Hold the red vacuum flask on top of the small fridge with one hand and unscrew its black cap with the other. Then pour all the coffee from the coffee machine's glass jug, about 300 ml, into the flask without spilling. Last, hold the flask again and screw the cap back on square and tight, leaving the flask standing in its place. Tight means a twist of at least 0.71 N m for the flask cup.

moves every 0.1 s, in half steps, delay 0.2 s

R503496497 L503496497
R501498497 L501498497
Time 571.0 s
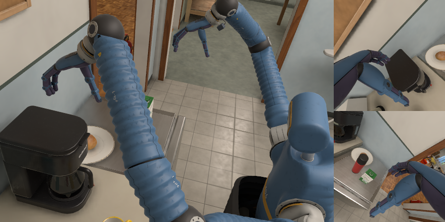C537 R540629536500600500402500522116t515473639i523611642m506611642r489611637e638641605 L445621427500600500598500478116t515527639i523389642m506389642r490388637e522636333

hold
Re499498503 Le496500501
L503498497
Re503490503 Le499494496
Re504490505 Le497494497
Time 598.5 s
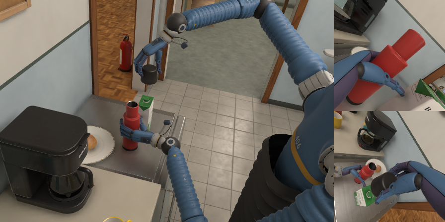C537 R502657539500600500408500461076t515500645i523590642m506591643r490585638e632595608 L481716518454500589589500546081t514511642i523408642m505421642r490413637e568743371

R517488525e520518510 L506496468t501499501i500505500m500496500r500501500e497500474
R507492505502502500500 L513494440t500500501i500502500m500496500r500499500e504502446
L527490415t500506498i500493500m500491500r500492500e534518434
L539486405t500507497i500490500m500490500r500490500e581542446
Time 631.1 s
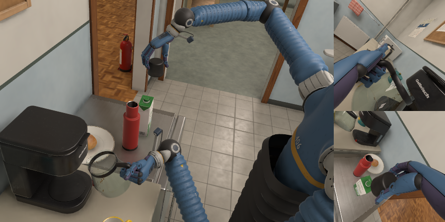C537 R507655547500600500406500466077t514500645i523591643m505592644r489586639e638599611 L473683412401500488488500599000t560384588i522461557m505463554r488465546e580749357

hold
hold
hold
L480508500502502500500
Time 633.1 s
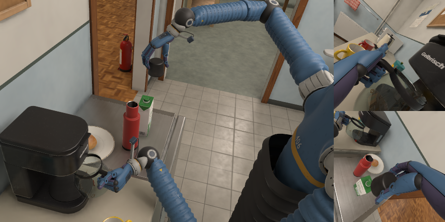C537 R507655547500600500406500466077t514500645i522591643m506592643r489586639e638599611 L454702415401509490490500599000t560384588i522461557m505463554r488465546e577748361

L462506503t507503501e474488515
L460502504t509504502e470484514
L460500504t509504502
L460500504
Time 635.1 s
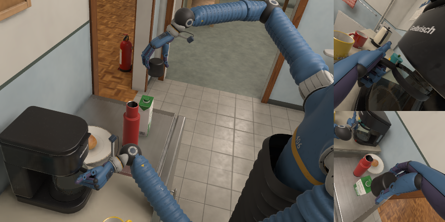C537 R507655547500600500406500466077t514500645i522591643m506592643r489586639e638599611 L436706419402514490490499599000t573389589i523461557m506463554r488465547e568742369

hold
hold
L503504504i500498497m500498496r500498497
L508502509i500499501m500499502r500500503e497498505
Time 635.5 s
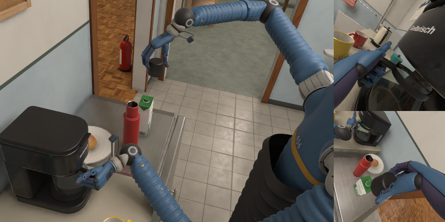C537 R507655547500600500406500466077t514500645i522591643m506592643r489586639e638599611 L436706419402514490490499599000t573389589i523461557m506463554r488465547e568742369

L512500512i499495516m500497522r500499522
L512498512i499497515m500496525r500495523
L514496511500500500500i499492525m500490529r500489528
L514494511i500496513m499495511r500493515
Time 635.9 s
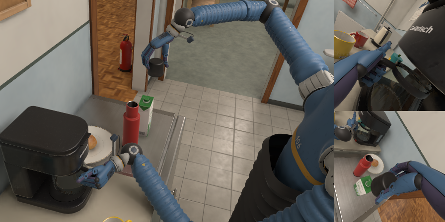C537 R507655547500600500406500466077t514500645i522591643m506592643r489586639e638599611 L438706421402514490490499599000t573390590i522460566m506463566r488466561e568743370

L514494510i500496512m499495510r500497512
L514494508i500498503r500500505
L513494506i500494511m500493514r500495512
L511496506i500497504m500497505r500497504
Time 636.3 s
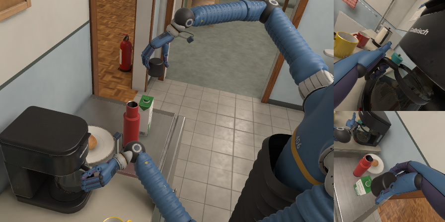C537 R507655547500600500406500466077t514500645i522591643m506592643r489586639e638599611 L440706424402514490490500599000t573390590i521454585m505455587r488458583e569743371

L509496504i500495511m500493512r500495511
L510496500i500498504m500497505r500497506
L510496498i500493511m500491514r500490516
L510496498i500497504m500497504r500497504
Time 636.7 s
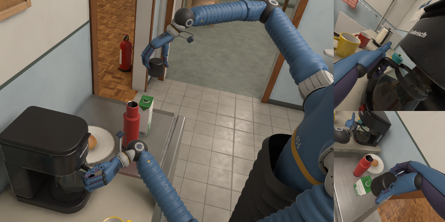C537 R507655547500600500406500466077t514500645i522591643m506592643r489586639e638599611 L442706425402514490490500599000t573390590i522450595m505449600r489453594e570744372

L507496497i500492510m500491511r499492510
L509496492i500486515m500485514r499486513
L517496481i501481515m500479516r498473519
L527494468i501483508m500483509r499481511
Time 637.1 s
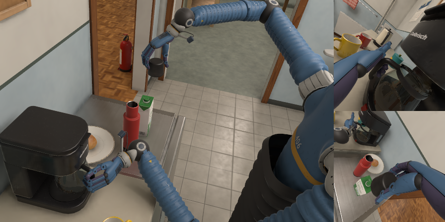C537 R507655547500600500406500466077t514500645i522591643m506592643r489586639e638599611 L444706425402514490490500599000t573390590i522442605m505441612r489445607e571744371

L538492476i501488505m500487507r500490505e516510477
L547490491
L551490500
L553490502
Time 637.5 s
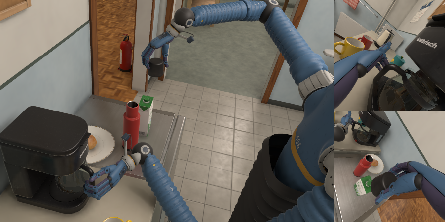C537 R507655547500600500406500466077t514500645i522591643m506592643r489586639e638599611 L450705421401514490490499599000t573390590i523421619m505418627r488422622e575747366

L558482507500502502500e522512496
L566478516500506502500e523512494
L568476538501520504500e528514488
L567482563503536504500e531514480
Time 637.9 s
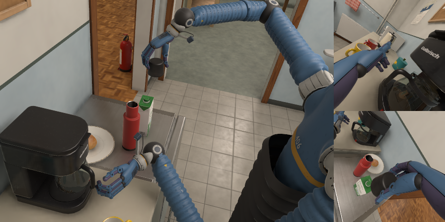C537 R507655547500600500406500466077t514500645i522591643m506592643r489586639e638599611 L462702423401514491491499600000t573390590i523420620m505417628r488422622e580750365

L563486575503544506500e527510472
L558488581503548506500e521508470
L554490581503550506500e516504466
L550494582503550507500e508500466
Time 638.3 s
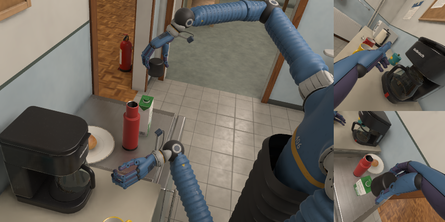C537 R507655547500600500406500466077t514500645i522591643m506592643r489586639e638599611 L476699438402511517517498599000t573390590i523420620m505417628r488422622e586752359

L540504584503550507500e501496465
L531518586503550506500e495494464
L521530590503550506500e487490466
L515538591503550506500e479486467
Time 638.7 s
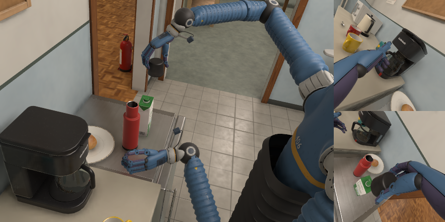C537 R507655547500600500406500466077t514500645i522591643m506592643r489586639e638599611 L486699458414506550550498587000t573390590i523420620m505417628r488422622e587752352

L513540591503550506500e472482471
L511540590503550506500
L509534580503544506500e494498501
L508528562501536504500e504504511
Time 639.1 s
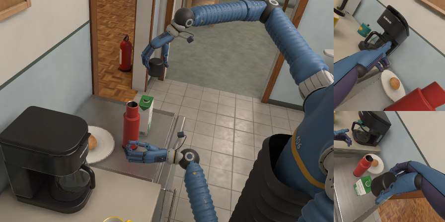C537 R507655547500600500406500466077t514500645i522591643m506592643r489586639e638599611 L490707479436502577577499564000t573390590i523420620m505417628r488422622e583749347

L504516534500522502500
L500502510
L500498498
hold
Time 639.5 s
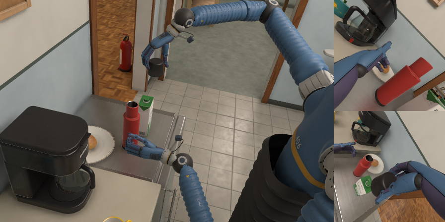C537 R507655547500600500406500466077t514500645i522591643m506592643r489586639e638599611 L493712491454500589589500546000t573390590i523420620m505417628r488422622e583750348

hold
hold
L500496498
hold
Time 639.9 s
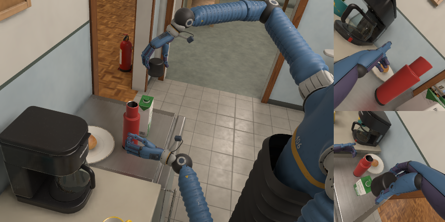C537 R507655547500600500406500466077t514500645i522591643m506592643r489586639e638599611 L492712491454500589589500546000t573390590i523420620m505417628r488422622e583749348

L500496498
hold
hold
hold
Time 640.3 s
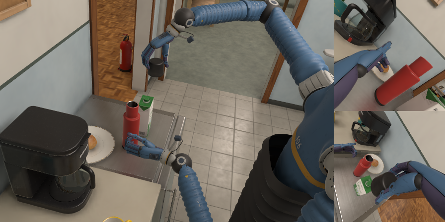C537 R507655547500600500406500466077t514500645i522591643m506592643r489586639e638599611 L492712491454500589589500546000t573390590i523420620m505417628r488422622e583749348

Lt503503502i500499502
Lt515528518i500493510m500496503r500498501
Lt509568540i500482518m500491506r500491507
Lt473603549i500475518m501480511r501483511
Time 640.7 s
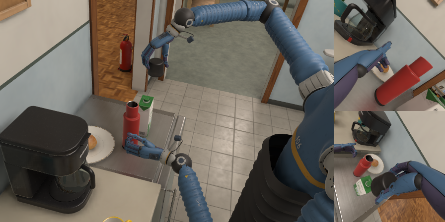C537 R507655547500600500406500466077t514500645i522591643m506592643r489586639e638599611 L492712491454500589589500546000t574392591i523419622m505416628r488422622e583749348

Lt434601532i500479510m501481509r502473512
Lt437570509r502476507
Lt468535495m500492502
Lt487513495
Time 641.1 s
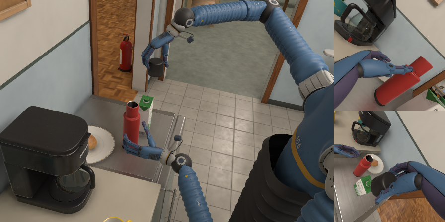C537 R507655547500600500406500466077t514500645i522591643m506592643r489586639e638599611 L492712491454500589589500546097t538505645i523391642m506395640r489397636e583749348

hold
hold
hold
hold
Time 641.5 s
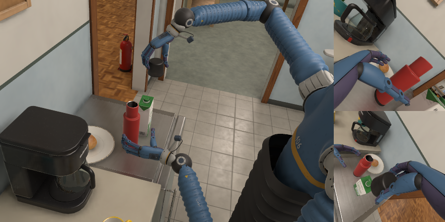C537 R507655547500600500406500466077t514500645i522591643m506592643r489586639e638599611 L492712491454500589589500546116t516527638i523389642m506389642r490389637e583749348

hold
hold
hold
hold
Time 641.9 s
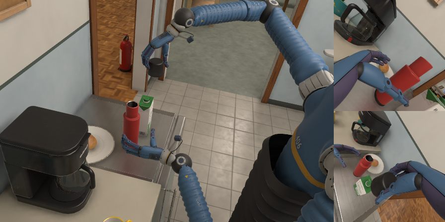C537 R507655547500600500406500466077t514500645i522591643m506592643r489586639e638599611 L492712491454500589589500546116t515527638i523389642m506389642r490389637e583749348

hold
hold
hold
hold
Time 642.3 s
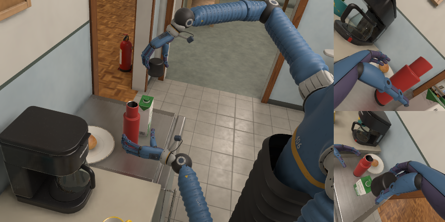C537 R507655547500600500406500466077t514500645i522591643m506592643r489586639e638599611 L492712491454500589589500546116t515527638i523389642m506389642r490389637e583749348

hold
hold
hold
hold
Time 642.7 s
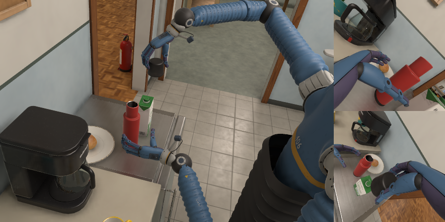C537 R507655547500600500406500466077t514500645i522591643m506592643r489586639e638599611 L492712491454500589589500546116t515527638i523389642m506389642r490389637e583749348

hold
hold
hold
hold
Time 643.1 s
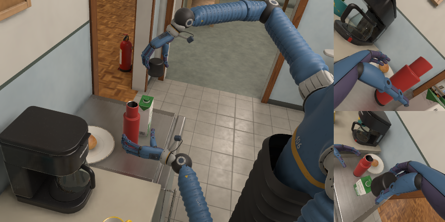C537 R507655547500600500406500466077t514500645i522591643m506592643r489586639e638599611 L492712491454500589589500546116t515527638i523389642m506389642r490389637e583749348

hold
hold
hold
hold
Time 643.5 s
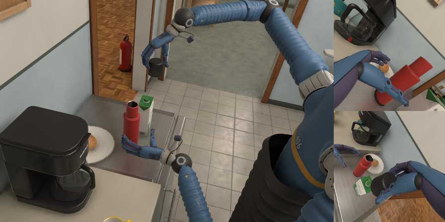C537 R507655547500600500406500466077t514500645i522591643m506592643r489586639e638599611 L492712491454500589589500546116t515527638i523389642m506389642r490389637e583749348

hold
L493504516t500494502i500506500m500506500r500506500e513512534
L482510534t500495502e522520563
L473512552t500496502
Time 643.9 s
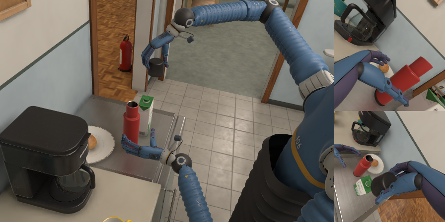C537 R507655547500600500406500466077t514500645i522591643m506592643r489586639e638599611 L491713492454500589589500546116t515526639i523391642m506391642r490390637e584750350

L469508561
L468502567e478492576
L470500567e475488574
L479496559e480488565
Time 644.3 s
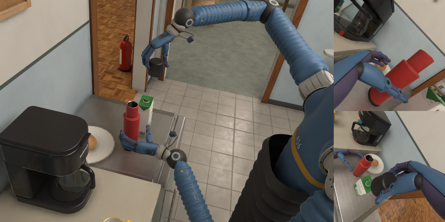C537 R507655547500600500406500466077t514500645i522591643m506592643r489586639e638599611 L486715503454500589589500546111t515522641i523395642m506395642r490394637e584751365

L491496549t500499500i500502500m500502500r500503500e486492556
L497494535t500495500i500505500m500505500r500506500e492494542
L499496525i500505500m500505500r500506500e494494532
L500496510t500495500i500506500m500505500r500506500
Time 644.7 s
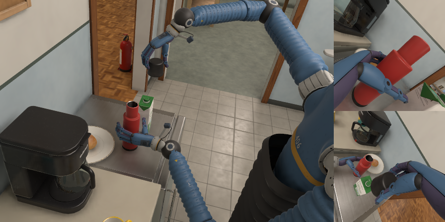C537 R507655547500600500406500466077t514500645i522591643m506592643r489586639e638599611 L482716516454500589589500546109t515521641i523396642m506396642r490396637e581750376

Lt499495502i500506500m500505500r500506500
Lt499495501i500505500m500505500r500506500
R501496494 Lt500496501i500505500m500505500r500506500
R492502481500498500500 Lt500499501i500505500m500505500r499506500
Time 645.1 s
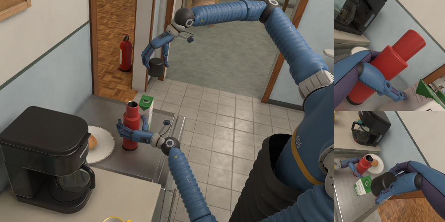C537 R507655547500600500406500466077t514500645i522591643m506592643r489586639e638599611 L482716518454500589589500546095t515514642i523404642m506403642r490405637e581749378

R483506467500496500500 Lt500500501i500505500m500505500r499505500
R475512454500494500500 L502496498i500505500m500505500r500505500
R471514444500492500500 Lt500495498i500505500m500505500r500505500
R468516441500492500500 Lt500494498i500499500m500505500r500505500
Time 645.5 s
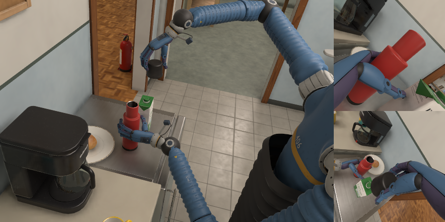C537 R504657543500600500406500465077t514500645i522591643m506592643r489586639e632598609 L482716518454500589589500546087t515512643i523410642m506410642r489412637e581749378

R468514439500492502500e445490478 Li500498500m500505500r500505500
R470516439500490502500e445490476 Lt500500499m500505500r500505500
R470516441500490500500e442494474 Lt500501500m500505500r500500501
R468516441500490500500e442500474 Lm500505500
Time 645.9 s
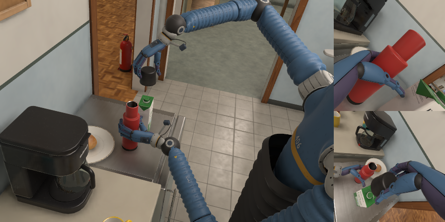C537 R496661529500600500409501458077t514500645i522591643m506592643r489586639e620595604 L482715518454500589589500546081t515509641i523409642m506417642r489417637e581749378

R468518441498490500500e444500474 Lm500505500
R470520441498490502500 Lm500505500
R471518442500490502500 Lm500505500
R476516450500492500500 Lm500505500
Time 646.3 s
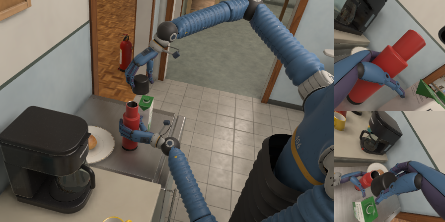C537 R490665519501600500412501452077t514500645i522591643m506592643r489586639e608594598 L482715518454500589589500546079t514510641i523410642m506422642r489416638e581749378

R482512459500494500500 Lt501492502i500505500m500501499r500501499
R491506475 Lt501474505i499515499m500505498r500504499
Lt501458505i499524497m500510496r500506499
Lt501456504i499525497m500513496r500508499
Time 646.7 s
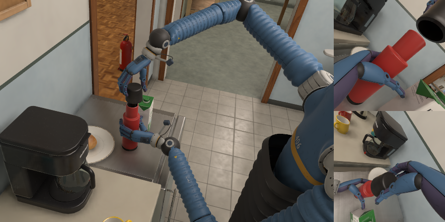C537 R485670510501600500415501447077t514500645i522591643m506592643r489586639e600595594 L482715518454500589589500546074t515507642i523411642m506425642r489417637e581749378

Lm500514496r501509499
L502496498
Lt500467499r500509499
hold
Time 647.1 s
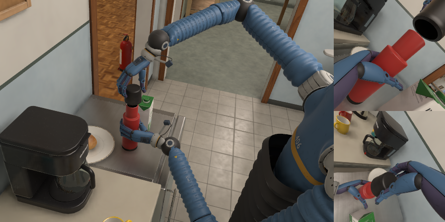C537 R484669510500600500415500447077t514500645i522591643m506592643r489586639e600595594 L482715518454500589589500546056t515493647i523415640m506426641r489418637e581749378

R502496498
hold
L504496497t500466500
hold
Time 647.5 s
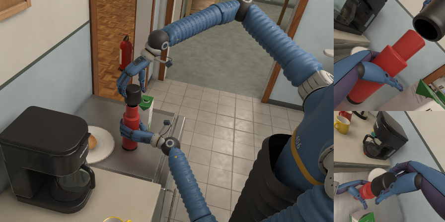C537 R484670510500600500415500447077t514500645i522591643m506592643r489586639e600595594 L482715518454499589589500546060t515496646i523416640m506426641r489418637e581749378

hold
hold
R504504497499500506500
R504514497500500510500
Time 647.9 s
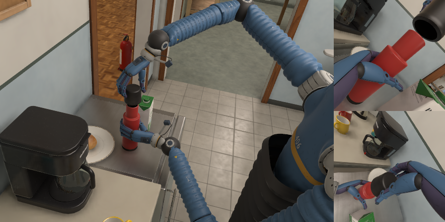C537 R484670510500600500415500447077t514500645i522591643m506592643r489586639e600595594 L482715518454499589589500546060t514496646i523416640m506426641r489418637e581749378

R504518499 Lt500467501m500512497
R504518497e496508501
R504518497e494510499
R501518496e494510499
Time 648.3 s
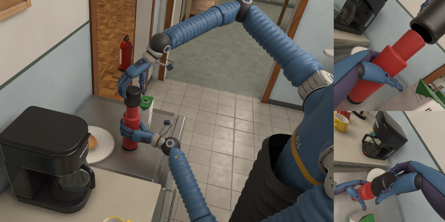C537 R484674510496600500415497447077t514500645i522591643m506592643r489586639e601596595 L482715518454500589589500546057t514494647i523416640m506427641r489418637e581749378

R502524498e494514501
R502528498e492514500
R504530497
R504530497
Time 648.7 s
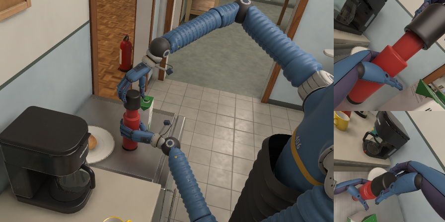C537 R484678510496600500415497447077t514500645i522591643m506592643r489586639e600598595 L482715518454500589589500546057t514493647i523416640m506427641r489419637e581749378

R502528498
R502526498
R502520498
R503512495
